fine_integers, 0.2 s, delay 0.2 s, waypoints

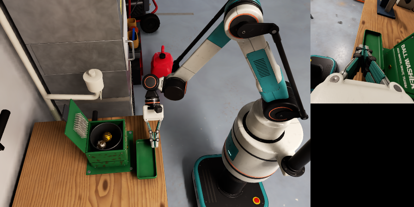R 537 60 73, 2 79 -61, 100 -1 1, 2. Camera 578 556 968, -5 -62 -78, -100 8 0
53695,5973,7265,-16875,-16722,-8366,189

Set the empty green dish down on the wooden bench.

53925,6160,3879,-16494,-16405,-8554,0
